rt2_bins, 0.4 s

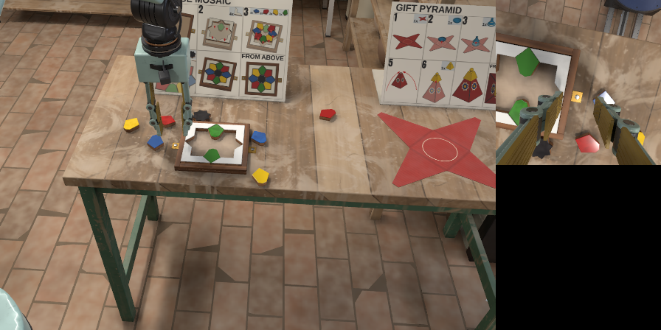R 690 -256 78, 0 -1 -100, -6 100 -1, 55. Base. Camera -282 -487 909, 71 2 -70, 5 -100 3

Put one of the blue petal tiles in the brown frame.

0 140 165 119 128 126 132 174 128 128 128
